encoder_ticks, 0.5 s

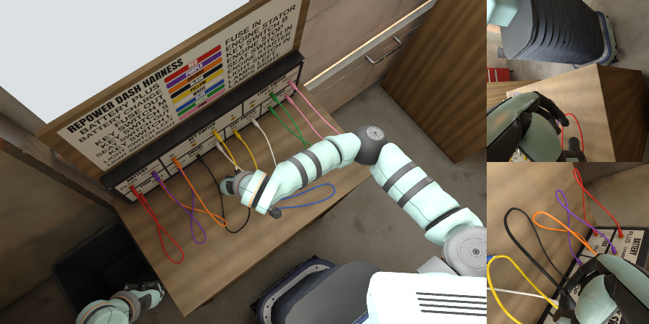R joints 83 25 -57 99 85 -118 40, 522 11 138, 36 -53 -77, 44 82 -36, 1, tips 13 28 90, 16 45 92, 6 38 53. L joints 59 103 -53 117 138 -69 -96, 445 344 144, 60 3 -80, 52 74 42, 10, tips 14 -23 90, 14 -56 91, 5 -36 63. Torso joints 208. Base. Camera 302 155 1075, 25 -18 -95, -59 -81 0
2997,2330,1399,3171,3015,704,2509,1,13,28,90,16,45,92,6,38,53,2725,3219,1448,3379,3622,1259,957,10,14,-23,90,14,-56,91,5,-36,63,208,0,0,2048

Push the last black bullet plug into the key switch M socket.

2961,2286,1469,2996,2929,960,2042,0,17,45,80,20,29,80,6,38,53,2724,3219,1448,3379,3622,1259,957,10,14,-23,90,14,-56,91,5,-37,63,208,0,0,2048
